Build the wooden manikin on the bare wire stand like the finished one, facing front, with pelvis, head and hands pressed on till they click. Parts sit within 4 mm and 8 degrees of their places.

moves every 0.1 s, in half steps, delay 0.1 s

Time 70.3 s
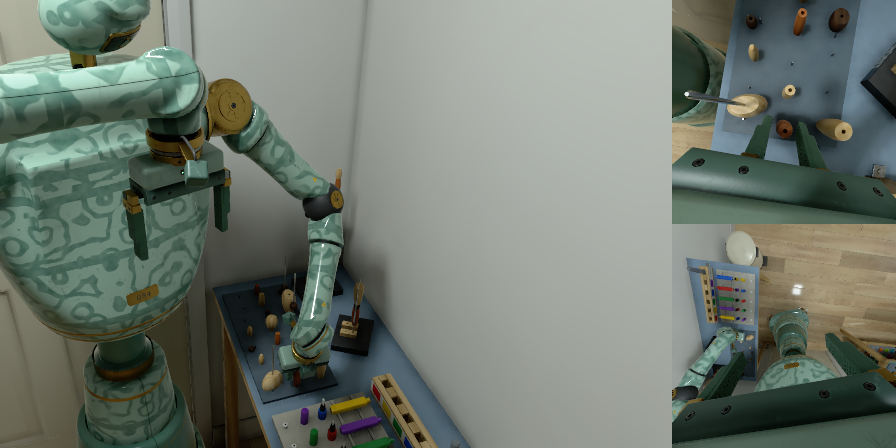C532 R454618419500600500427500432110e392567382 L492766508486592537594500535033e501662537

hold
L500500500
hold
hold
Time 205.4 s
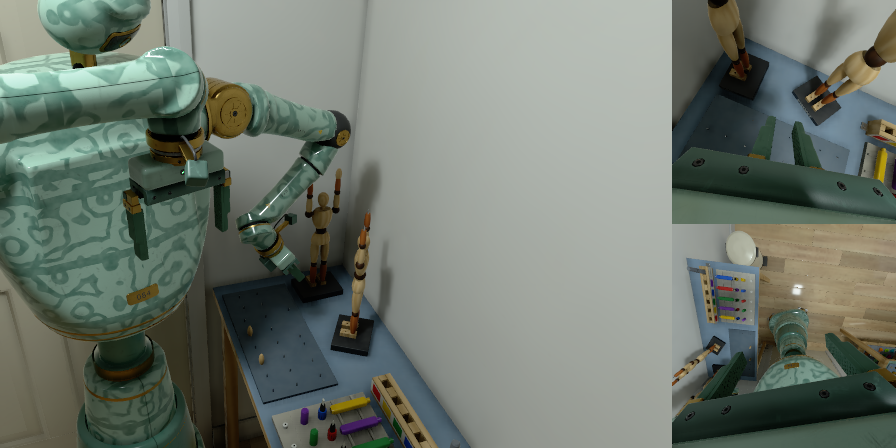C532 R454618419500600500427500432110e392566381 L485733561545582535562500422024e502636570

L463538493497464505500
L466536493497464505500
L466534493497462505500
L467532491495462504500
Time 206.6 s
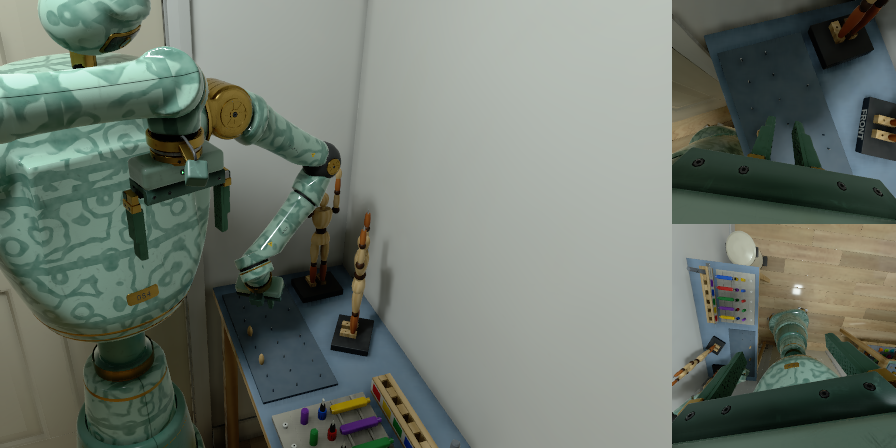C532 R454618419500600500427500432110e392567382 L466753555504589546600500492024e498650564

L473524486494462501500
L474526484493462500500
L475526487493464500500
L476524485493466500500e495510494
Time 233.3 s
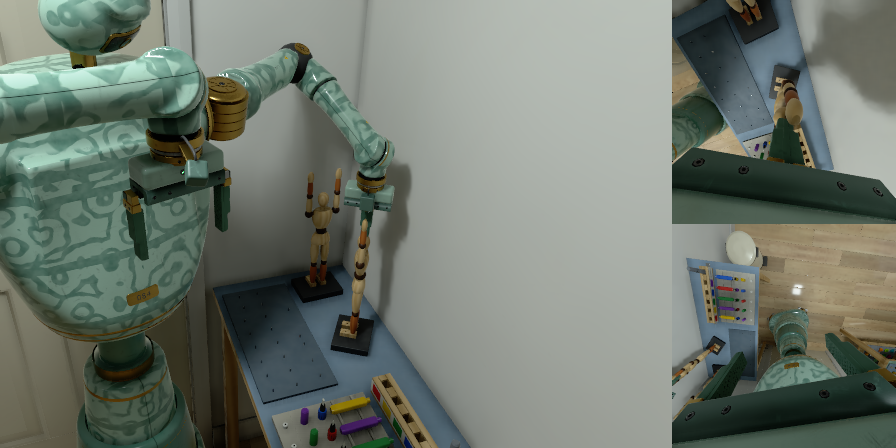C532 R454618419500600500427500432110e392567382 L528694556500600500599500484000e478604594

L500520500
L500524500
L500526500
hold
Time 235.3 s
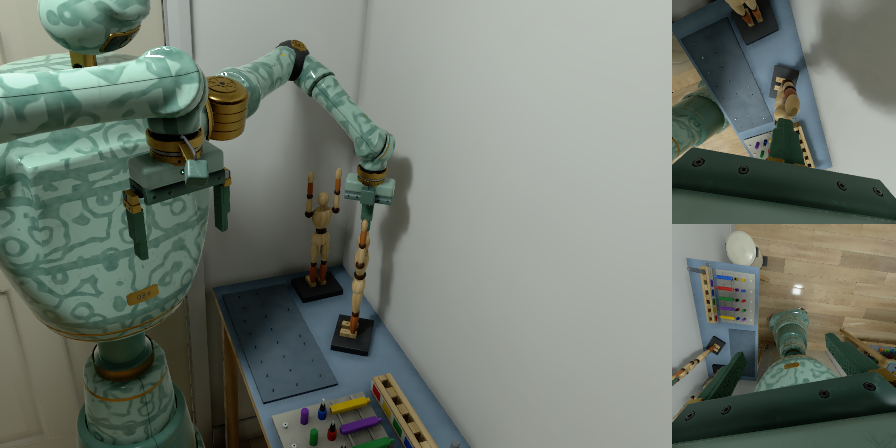C532 R454618420499600500427500432110e392566382 L528686556500600500599500484000e475601595

L497430500e474484509
L496434502500500500540
L499452502500500500540
L500474500500500500540
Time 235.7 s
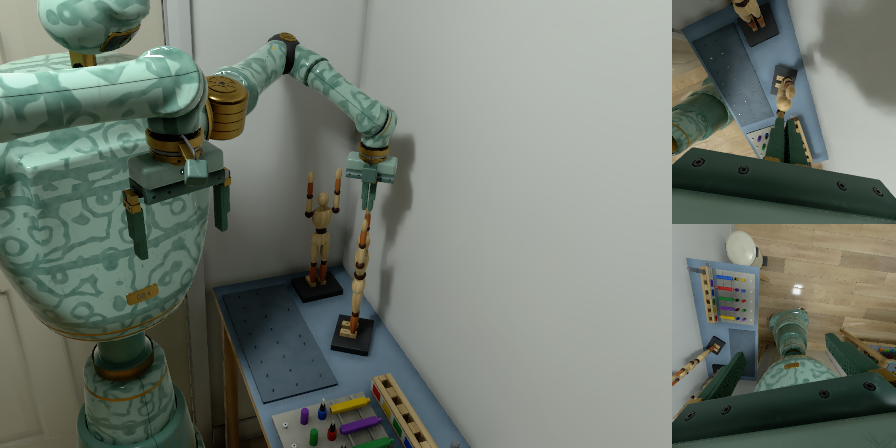C532 R454618420500600500427500432110e392566382 L527673556500600500599500484034e471597596

L501488498500500500540
L500496500500500500540
L500500500500500500538
L500500500
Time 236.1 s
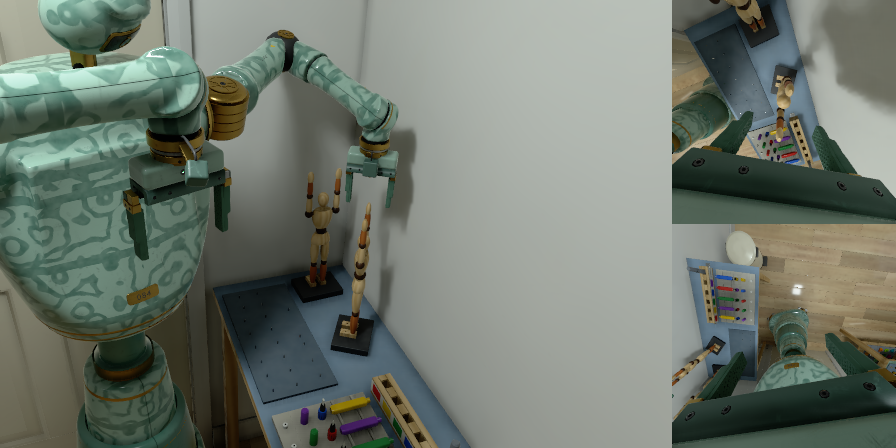C532 R454618419500600500427500432110e392566382 L527672556500600500599500484110e470597596

hold
hold
hold
hold
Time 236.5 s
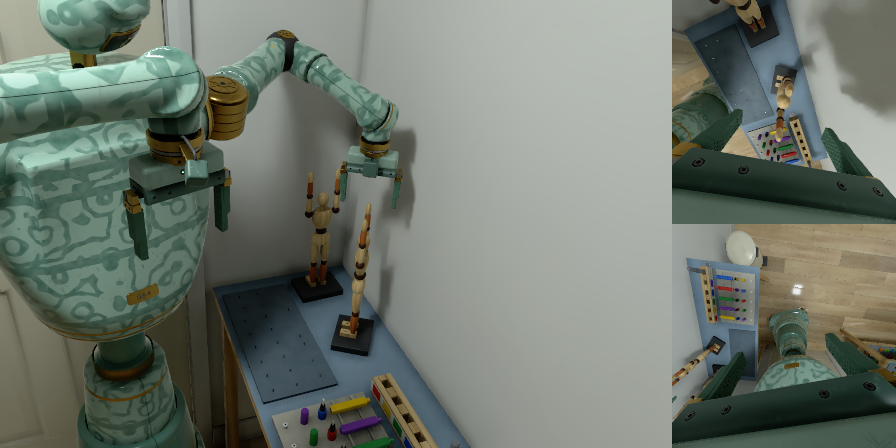C532 R454618419500600500427500432110e392566381 L528672556500600500599500484110e471597596

hold
hold
hold
hold
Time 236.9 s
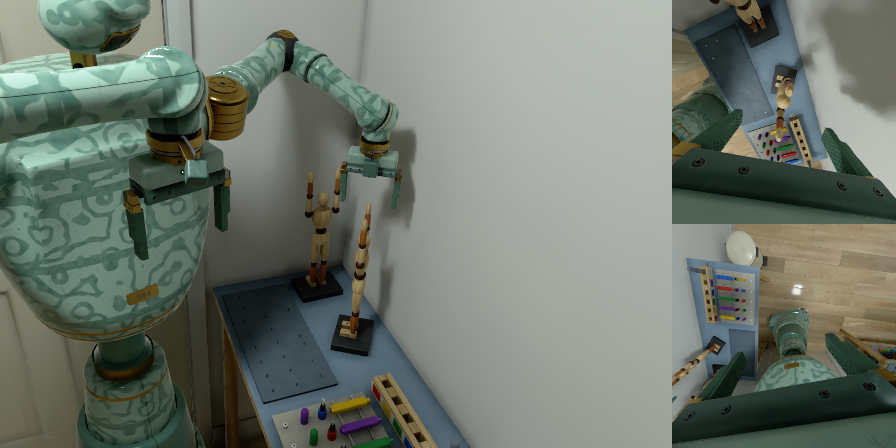C532 R454618419500600500427500432110e392566381 L527672556500600500599500484110e471597596

done
